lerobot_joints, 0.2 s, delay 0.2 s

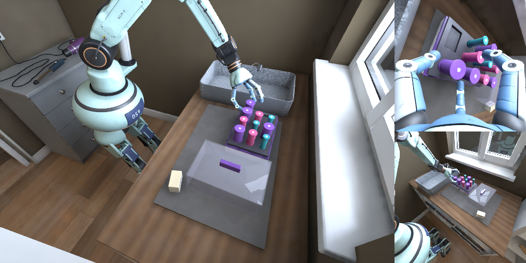R joints -25 35 103 94 -39 8, 590 124 127, 62 -36 -70, -14 -93 35, 87, tips 0 -51 147, 46 27 147, -43 25 147. Torso joints 268. Base. Camera 613 -547 638, -26 62 -74, 93 37 -1
{"j1.pos": -24.9, "j2.pos": 34.6, "j3.pos": 102.7, "j4.pos": 94.0, "j5.pos": -38.6, "j6.pos": 7.9, "grip.pos": 61, "thumb_x.pos": 0.0, "thumb_y.pos": -50.6, "thumb_z.pos": 146.9, "index_x.pos": 46.5, "index_y.pos": 27.0, "index_z.pos": 146.9, "middle_x.pos": -42.8, "middle_y.pos": 25.2, "middle_z.pos": 146.8, "t1.pos": 267.9, "forward.pos": 0.0, "left.pos": 0.0, "turn_left.pos": 0.0}

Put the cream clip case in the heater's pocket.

{"j1.pos": -24.9, "j2.pos": 34.2, "j3.pos": 102.8, "j4.pos": 94.5, "j5.pos": -38.6, "j6.pos": 7.4, "grip.pos": 61, "thumb_x.pos": 0.0, "thumb_y.pos": -51.7, "thumb_z.pos": 146.8, "index_x.pos": 44.4, "index_y.pos": 25.4, "index_z.pos": 147.0, "middle_x.pos": -44.9, "middle_y.pos": 25.6, "middle_z.pos": 146.8, "t1.pos": 267.9, "forward.pos": 0.0, "left.pos": 0.0, "turn_left.pos": 0.0}
